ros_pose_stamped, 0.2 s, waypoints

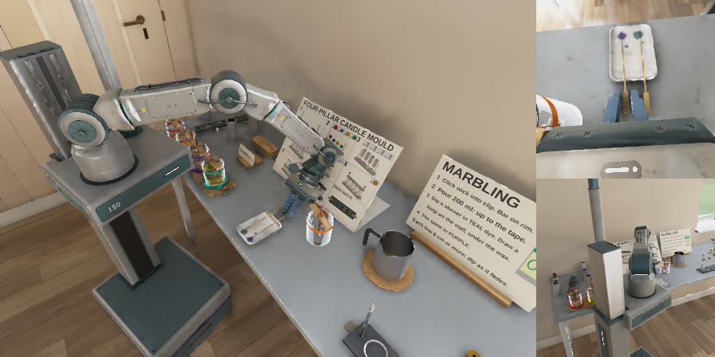R 491 318 33, -16 -63 -76, -97 26 -1, 17. Base. Camera 902 -256 784, -49 58 -65, 77 63 -2
pose: {position: {x: 0.4906, y: 0.3182, z: 0.0332}, orientation: {x: 0.570, y: -0.745, z: 0.213, w: 0.272}}
gripper: {position: 0.0168}
base: {forward: 0.0000, left: 0.0000, turn_left: 0.000}

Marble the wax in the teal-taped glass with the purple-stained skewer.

pose: {position: {x: 0.4902, y: 0.3164, z: 0.0201}, orientation: {x: 0.570, y: -0.745, z: 0.213, w: 0.272}}
base: {forward: -0.0001, left: 0.0000, turn_left: 0.000}
